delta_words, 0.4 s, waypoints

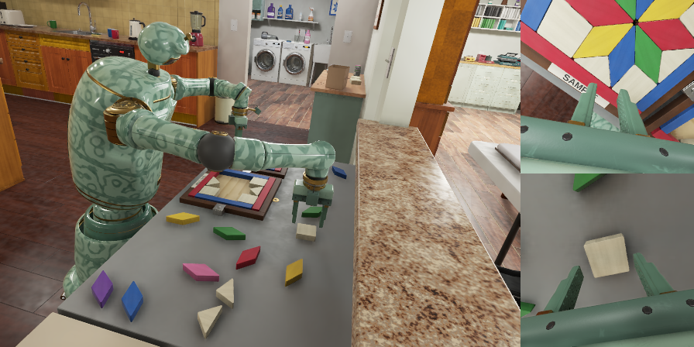R 188 541 835, 0 100 0, 99 0 -17, 70. L -56 507 1379, 0 100 -1, 24 -1 -97, 29. Base. Camera 592, 4 43 90, 100 -8 0

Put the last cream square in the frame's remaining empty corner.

R right 1 down 25 away 1 L right 0 B500500500
